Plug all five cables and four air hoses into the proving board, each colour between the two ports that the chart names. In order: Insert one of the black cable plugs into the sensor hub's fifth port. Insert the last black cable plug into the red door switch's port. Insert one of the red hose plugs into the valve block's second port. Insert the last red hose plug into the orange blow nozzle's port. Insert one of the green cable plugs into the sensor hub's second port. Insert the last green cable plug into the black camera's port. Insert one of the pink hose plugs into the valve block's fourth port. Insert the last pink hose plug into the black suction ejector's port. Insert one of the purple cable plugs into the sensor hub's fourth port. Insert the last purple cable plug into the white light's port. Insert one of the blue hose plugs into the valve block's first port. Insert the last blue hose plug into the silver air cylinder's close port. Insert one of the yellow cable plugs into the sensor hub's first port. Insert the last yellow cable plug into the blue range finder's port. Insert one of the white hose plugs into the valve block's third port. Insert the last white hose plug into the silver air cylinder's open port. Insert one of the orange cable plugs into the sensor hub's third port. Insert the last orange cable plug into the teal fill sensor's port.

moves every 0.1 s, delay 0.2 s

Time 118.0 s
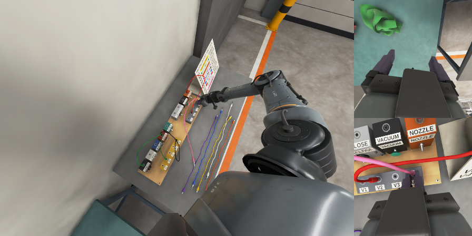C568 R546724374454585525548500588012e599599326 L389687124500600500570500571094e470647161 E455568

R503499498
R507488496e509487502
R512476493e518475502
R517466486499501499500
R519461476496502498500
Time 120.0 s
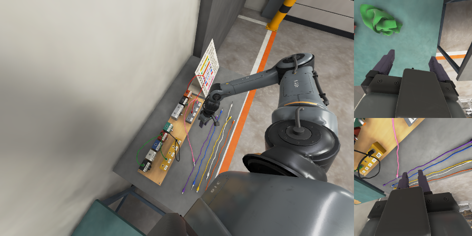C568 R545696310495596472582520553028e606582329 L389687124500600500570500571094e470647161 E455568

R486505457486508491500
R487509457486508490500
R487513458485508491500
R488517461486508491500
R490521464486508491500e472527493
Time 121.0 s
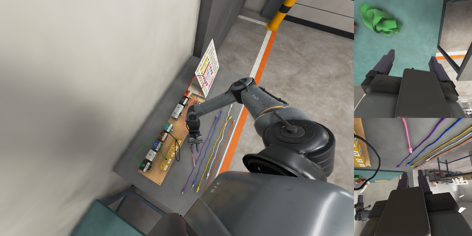C568 R531717273510565425598505518028e574616331 L389692128500600500569500572094e470652166 E455568

R500519497498501499500
R500509500
hold
hold
hold
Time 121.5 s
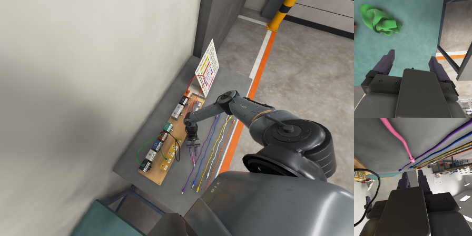C568 R530730268509557418599500512028e563627324 L389692128500600500569500572094e470652166 E455568

R501508491
R503517482500499500500
R503522479
R502523484501499500500
R502519491501499500500
R501512497
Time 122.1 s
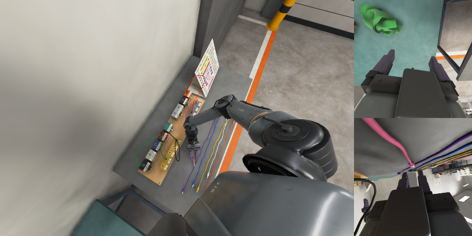C568 R531736262510557418599500513028e561631319 L389692128500600500569500572094e470652166 E455568

R500506500
hold
hold
R500502500501500500472
hold
hold
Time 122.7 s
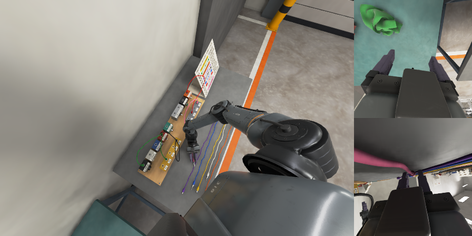C568 R531742260511557419599500514028e557634315 L389692128500600500569500572094e470652166 E455568

hold
hold
hold
R501502500500500500500
hold
hold
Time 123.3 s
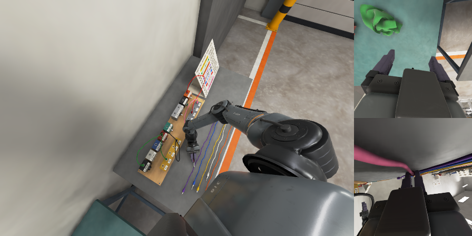C568 R531742260511557419599500514012e557634315 L389692128500600500569500572094e470652166 E455568

hold
R501489499501500501500e511492511
R501475500502499502500e522484521
R501462503503498506500e533476526
R498455505505496511500
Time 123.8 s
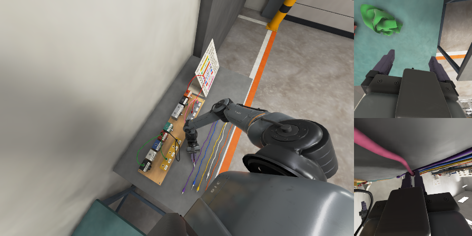C568 R532737260511558420599501515012e562631319 L389692128500600500569500572094e470652166 E455568

R498453508507495513500
R497455512508494514500
R496458517508494514500
R496460522509495514500
R495463529510496514500
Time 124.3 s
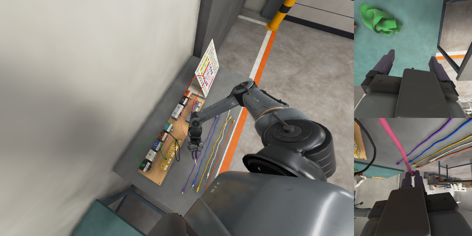C568 R530714264504570428595520525012e578617330 L389692128500600500569500572094e470652166 E455568

R494468535510496513500
R493474540510496513500
R493480544511496512500
R492486548512496512500e515475503
R491491550513496511500
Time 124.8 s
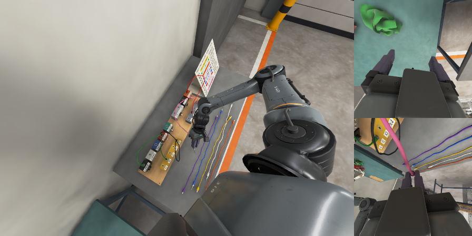C568 R527696283489582443584538538012e594599336 L389692128500600500569500572094e470652166 E455568

R492496551514497510500
R493499551514497510500
R493500552514497510500
R492501552515497509500
R492501552516497508500
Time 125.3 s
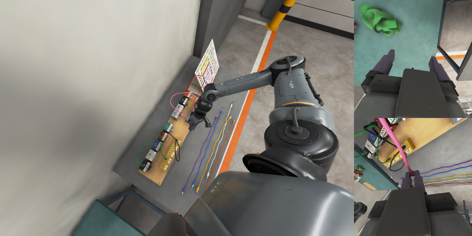C568 R522693315473590466571543556012e602588336 L389692128500600500569500572094e470652166 E455568

R492500552516497508500
R493500552516496507500
R493501551516496506500
R492501551516496506500
R493502551517496505500
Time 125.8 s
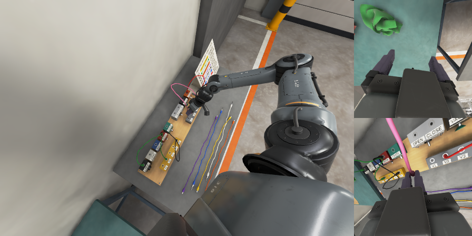C568 R517693344461592491561533572012e604586335 L389692128500600500569500572094e470652166 E455568

R493505550517496505500e494502503
R493507549517495504500
R493510548517495503500
R494516544517495503500
R496525536514496502500
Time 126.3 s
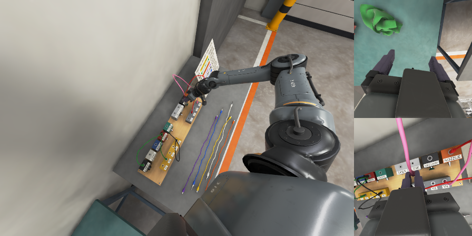C568 R516691364453587514553515583012e603583330 L389687124500600500570500571094e470647161 E455568

R497531527510497501500
R498528513505498500500
R499519503
R500510500
hold
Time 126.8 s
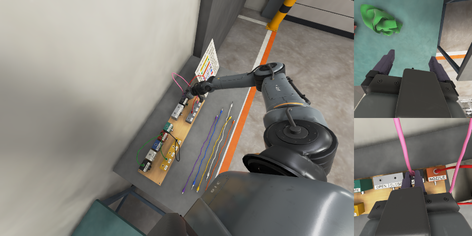C568 R514705379450582527547500588012e593594330 L389687124500600500570500571094e470647161 E455568

hold
hold
R500500499
hold
hold
R500507500502500503500
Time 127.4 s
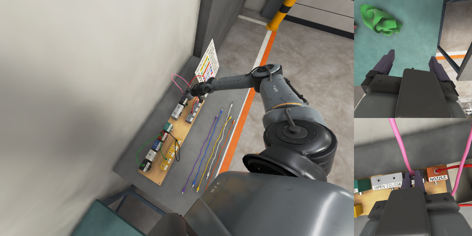C568 R514705379450582527548500588012e593594330 L389687124500600500570500571094e470647161 E455568

R500512500503500505500
R500511498502500504500
R500507500
R500505501
R500505500
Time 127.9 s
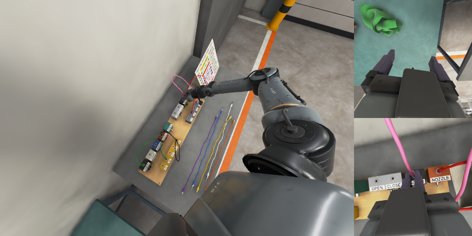C568 R514710378446579529548500588012e593598329 L389687124500600500570500571094e470647161 E455568

R500504499
hold
hold
R500499500498500497500
R500495500497500494500
R500493500
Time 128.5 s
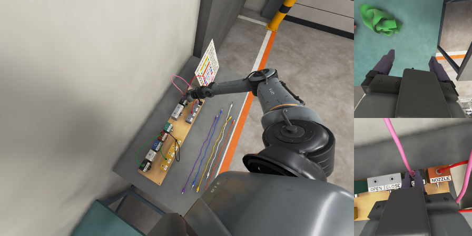C568 R511715384445579529546500589012e590604335 L389692128500600500569500572094e470652166 E455568

R501497500
R501503500
R499505500
R499505500
R501505500
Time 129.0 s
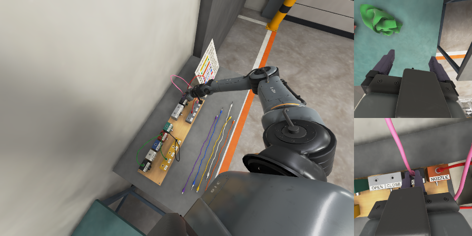C568 R514710379450582527548500588012e591598329 L389687124500600500570500571094e470647161 E455568

R501504500
hold
hold
hold
R501506499499500499500
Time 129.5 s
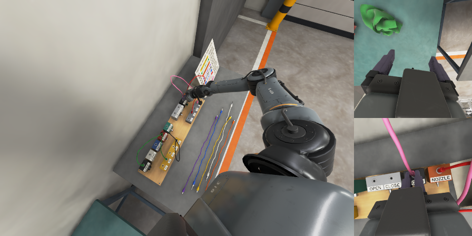C568 R514711379450582527548500588012e590599329 L389687124500600500570500571094e470647161 E455568

R501512498e492504500
R502515496499500498500
R504518494499500497500
R504519494498500497500
R504523493
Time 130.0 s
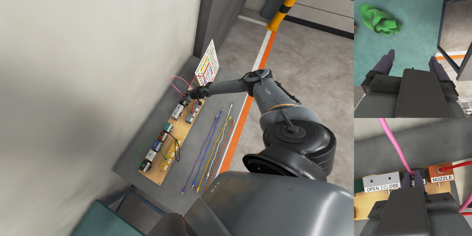C568 R511720384449582526546500589012e586605335 L389692128500600500569500572094e470652166 E455568

R503517493
R503511494
R501505497499500499500
R499498501500500500500
R498497501501500501500
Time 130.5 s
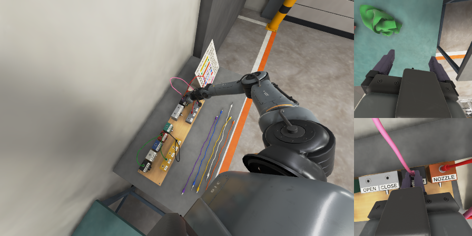C568 R511723384450582526546500589012e584607335 L389693128500600500569500572094e470652165 E455568

hold
hold
R499498501500500500500
R499500500500500500516
hold
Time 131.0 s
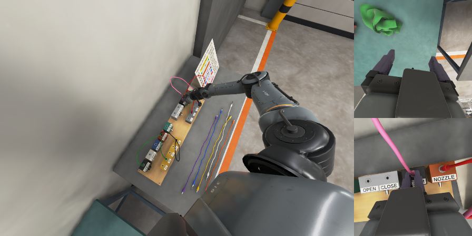C568 R514718378451583527548500588012e586602329 L389687124500600500570500571094e470647161 E455568

hold
hold
R501501500
hold
R501498499
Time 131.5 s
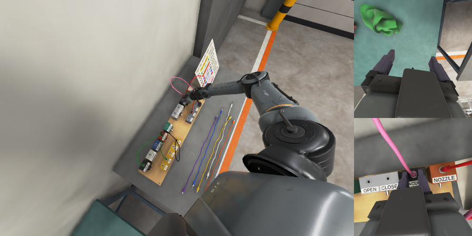C568 R511722384450582527547500588028e584607335 L389692128500600500569500572094e470652166 E455568

R506488496
R513477493500500501500
R518470483499501501500
R519468471496502501500
R515472462491505502500
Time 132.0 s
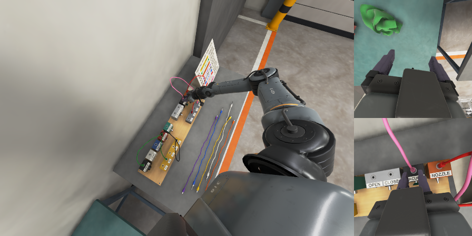C568 R515715381449582527547500588028e590603335 L389692128500600500569500572094e470652166 E455568

R511478458487507503500
R507485455485508503500
R505490453484508502500
R502493453484508501500
R500494453484508501500
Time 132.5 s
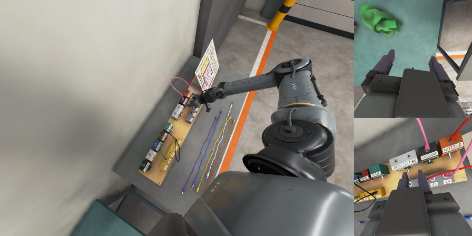C568 R522702359449585516557519580028e607589333 L389692128500600500569500572094e470652166 E455568

R499497451484507501500e503495499
R498499451484507500500e501497500
R496499452484507500500
R497500451484506499500
R497500450483506498500
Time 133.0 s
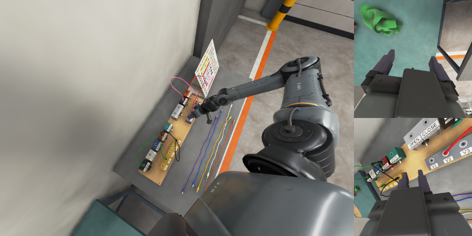C568 R522700329449586495568543559028e610586331 L389693128500600500569500572094e470652166 E455568

R497500451484507498500
R497500450484507498500
R497500449484506497500
R496499450484506496500
R497499452484506496500
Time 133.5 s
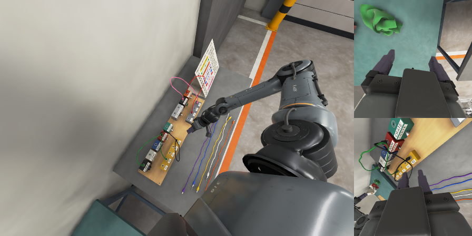C568 R520700301452584475577554534028e609591331 L389692128500600500569500572094e470652166 E455568

R497499451484506496500e491513501
R497499451485506495500e490515501
R497499451485506495500e490517499
R498500450485506494500
R497500451485507493500
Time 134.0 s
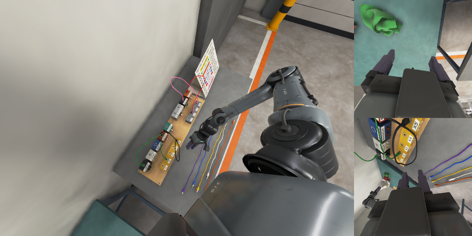C568 R520694271454579459584554509028e607592324 L389687124500600500570500571094e470647161 E455568

R497500451485507493500
R497502452486507493500
R497505453486507492500
R497509454486507492500
R497513455487507492500
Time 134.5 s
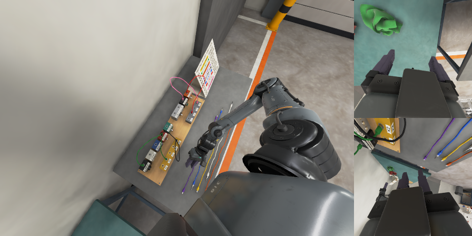C568 R518700249459571443590540485028e599609328 L389692128500600500569500572094e470652166 E455568

R497518459488507491500e484528484
R496522463488508491500e490530476
R496528469488508491500e505533460
R498534472488508490500e511533451
R498538480491508491500e503528456
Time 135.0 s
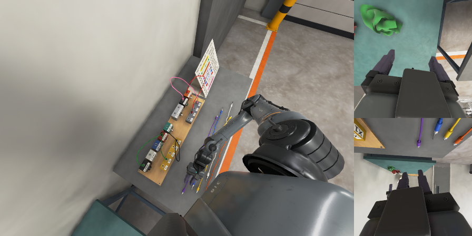C568 R516712224461561431591516462028e593630312 L389692128500600500569500572094e470652166 E455568

R497538488493506493500e495521467
R498530495496504496500e494515475
R499520498e497510482
R500510499500500499500e499505490
hold
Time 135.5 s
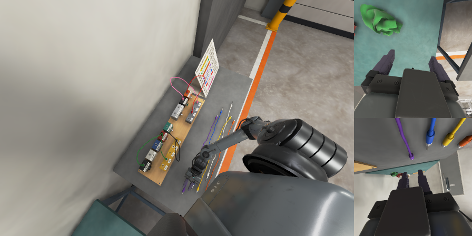C568 R515730217461557428588501452028e593641295 L389692128500600500569500572094e470652166 E455568

hold
R500500501
R499501500
R495507493e497506487
R491515485e493512474
R491521480e490514468
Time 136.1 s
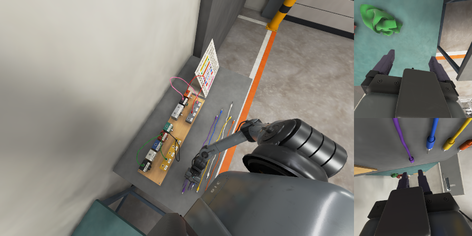C568 R515730217461557428588500453028e593641294 L389692128500600500569500572094e470652166 E455568

R492523484e488513469
R495519491e489508477
R498512497e493504487
R500506500e497502494
hold
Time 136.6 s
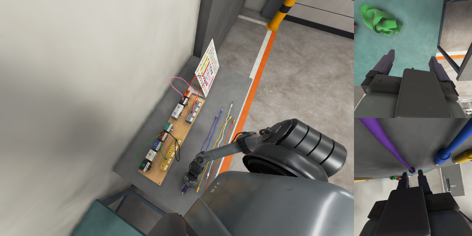C568 R511736204460557428587500451028e588643271 L389687124500600500570500571094e470647161 E455568

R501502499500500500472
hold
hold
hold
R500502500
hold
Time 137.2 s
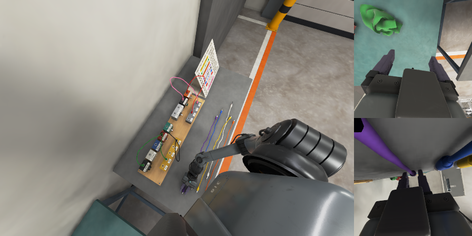C568 R511742209461557428588500453023e587648277 L389692128500600500569500572094e470652166 E455568

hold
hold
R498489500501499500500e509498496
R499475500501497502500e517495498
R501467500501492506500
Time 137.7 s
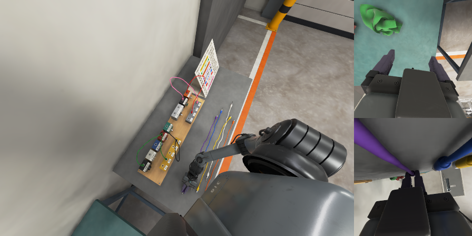C568 R511741210461557428588500453013e587648277 L389692128500600500569500572094e470652166 E455568

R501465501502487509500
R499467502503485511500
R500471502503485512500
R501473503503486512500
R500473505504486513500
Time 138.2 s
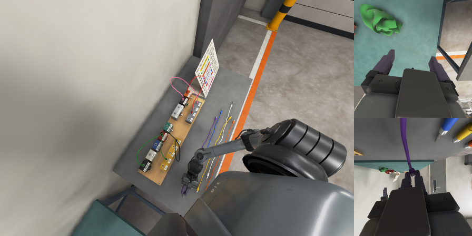C568 R511724210468555423595516472013e593645282 L389692128500600500569500572094e470652166 E455568

R499473507505487513500
R498473509505488513500
R498474511506488514500
R497474514507489514500
R496476517508490514500
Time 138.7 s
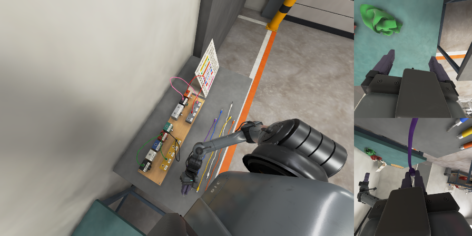C568 R510708214474555421591541499013e593642292 L389692128500600500569500572094e470652166 E455568

R495478520508490514500
R494480523509491514500e500488522
R494483526510492514500
R493486529511493513500
R492489530511493513500
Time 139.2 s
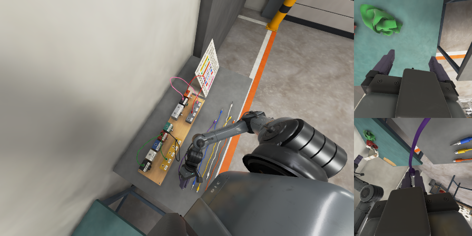C568 R508696225473561425575562523013e593636303 L389692128500600500569500572094e470652166 E455568

R492493532512494513500
R491496533513495513500
R491499533514495512500
R491501534515496511500
R492502534516497511500
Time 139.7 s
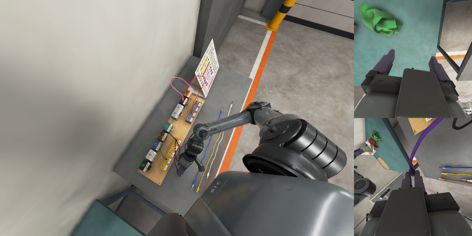C568 R503691243465569437553570547013e596629311 L389692128500600500569500572094e470652166 E455568

R492504533516497510500
R492506532516497509500
R492508532517497508500
R493510531518497507500
R493512530518498506500
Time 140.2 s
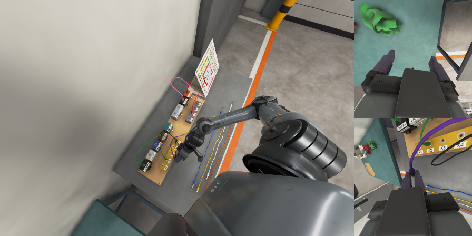C568 R498694261454577457536561571013e600624315 L389692128500600500569500572094e470652166 E455568

R494515528519498505500
R494517526519498505500
R495520522519498504500
R496522520519498503500
R496523516519499502500
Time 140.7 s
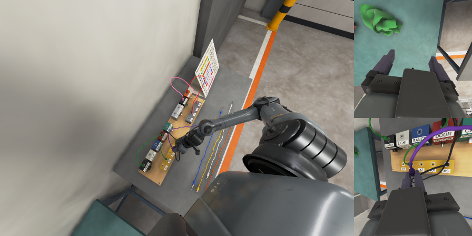C568 R494702277446583483526536590012e602623314 L389692128500600500569500572094e470652166 E455568

R497525513519499501500e495513488
R499531510517499500500
R500534508514499500500
R500528504508499500500
R500519501
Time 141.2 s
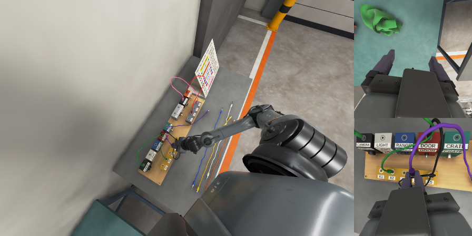C568 R492719285444582511522502598012e599632306 L389692128500600500569500572094e470652166 E455568

R500509501
R501503500
hold
hold
hold
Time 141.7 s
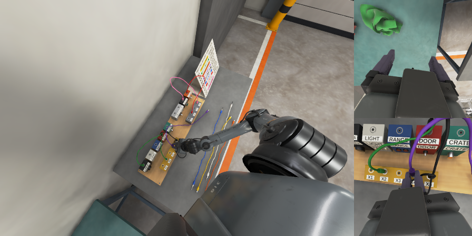C568 R493724285444582512522500598012e597634304 L389692128500600500569500572094e470652166 E455568

hold
hold
hold
hold
hold
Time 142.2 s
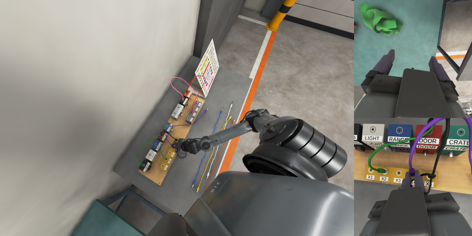C568 R493724285444582512522500598012e597634304 L389692128500600500569500572094e470652166 E455568

hold
hold
R500488499
R501475496499501500500
R504472489494506501500
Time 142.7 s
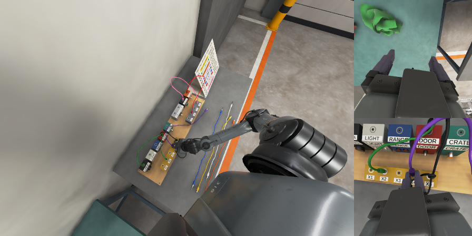C568 R493722285444582512522500598013e598633304 L389692128500600500569500572094e470652166 E455568

R506475481489510502500
R507483478487512501500
R506490481486512501500
R505494481485512501500
R505496482485512500500
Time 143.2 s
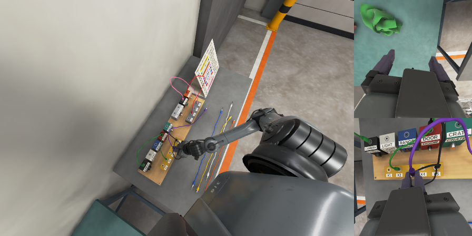C568 R496710276445583506539520590012e604630303 L389692128500600500569500572094e470652166 E455568

R505497482485511499500e503499499
R505498482485511498500
R506498482485511498500
R506499480485510498500
R506500481485510497500
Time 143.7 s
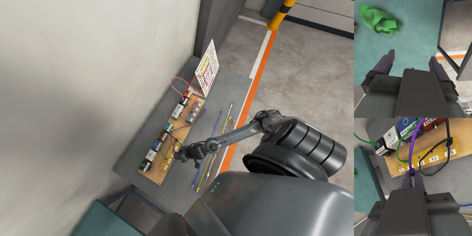C568 R499709266447584493558542570013e607630301 L389692128500600500569500572094e470652166 E455568

R506501481485511496500
R507502481485511495500
R507503481485510495500
R506504482485510494500
R506506482485510493500
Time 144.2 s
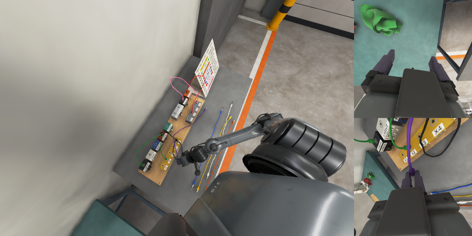C568 R502709256451585481572552545013e608631298 L389692128500600500569500572094e470652166 E455568

R506508482486510493500
R506509484487511493500
R505511485487511492500
R505512486487510491500
R504513488487510491500e493507495
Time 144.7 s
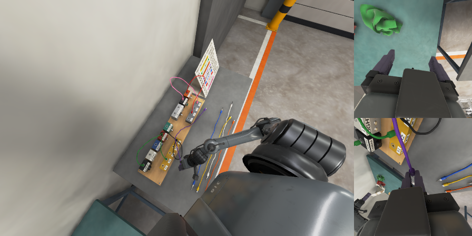C568 R506713246457584467586550515012e608634293 L389692128500600500569500572094e470652166 E455568

R504515489487511491500e493507494
R504516490488511490500e492507492
R504516491489511490500
R502516494490511490500
R503516495490512489500
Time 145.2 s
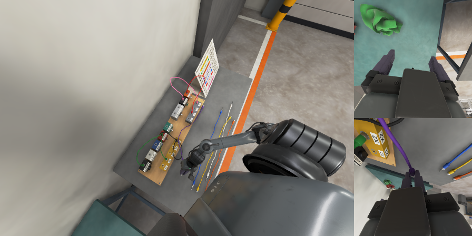C568 R508722240464582455593533485012e604638289 L389692128500600500569500572094e470652166 E455568

R502516496490512489500
R502518496491512489500
R501523498493511489500
R501526499494509491500
R500523499497505495500
